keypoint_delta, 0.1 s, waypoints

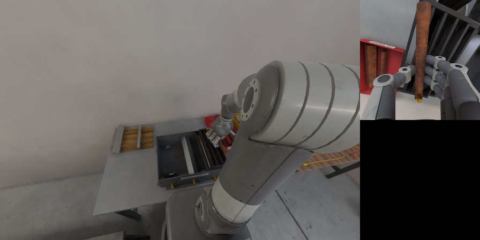R 228 612 426, -1 100 0, -89 -1 -45, 19, tips 0 -21 175, 30 20 178, 0 20 178, -30 20 178. Base. Camera 789, 0 72 69, 100 0 0

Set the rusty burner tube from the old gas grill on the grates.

R500510498486500494512500507t500518492i500489496m500489496r500488495 B499500500
